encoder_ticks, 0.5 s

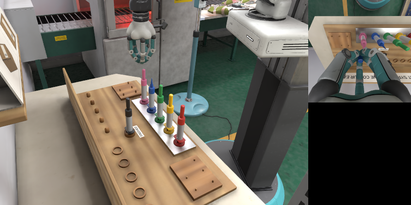R joints -4 28 115 -1 37 -54, 536 35 220, 0 -1 -100, 51 86 0, 8, tips 0 -10 147, 11 -4 146, 8 11 147, -7 10 146, -10 -3 146. Torso joints 789. Base. Camera 554 879 588, -7 -82 -56, -100 8 1
1999,2364,3355,2042,2472,1428,8,0,-10,147,11,-4,146,8,11,147,-7,10,146,-10,-3,146,789,0,0,2048

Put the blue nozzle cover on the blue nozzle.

1887,2339,3397,2048,2457,1536,0,0,3,139,-4,2,135,-5,-7,133,6,-3,135,4,2,137,789,0,0,2048
